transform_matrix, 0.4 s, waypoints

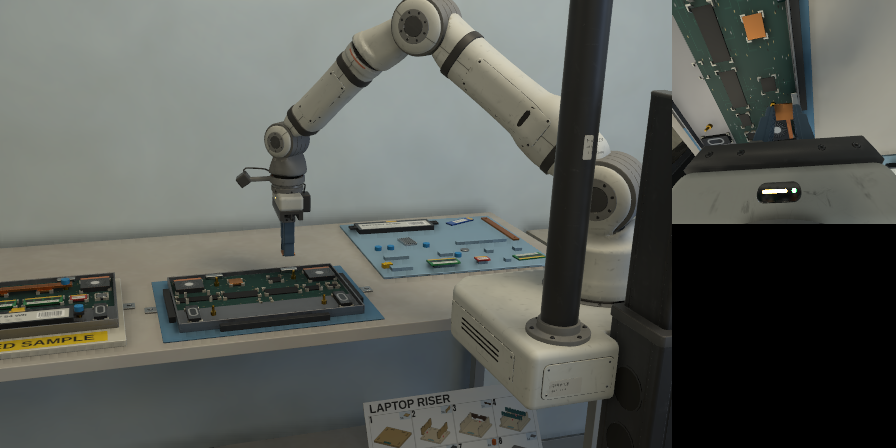R 531 398 893, 0 0 -100, 100 -9 0, 25. Base. Camera -994 756 1430, 91 -28 -30, -28 -96 1
matrix: 0.086 0.996 0.003 0.531 0.996 -0.086 0.001 0.398 0.001 0.003 -1.000 0.893; gripper: 0.025
base: 0.000 0.000 0.000

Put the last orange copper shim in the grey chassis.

matrix: 0.005 1.000 0.001 0.511 1.000 -0.005 0.004 0.430 0.004 0.001 -1.000 0.862; gripper: 0.019
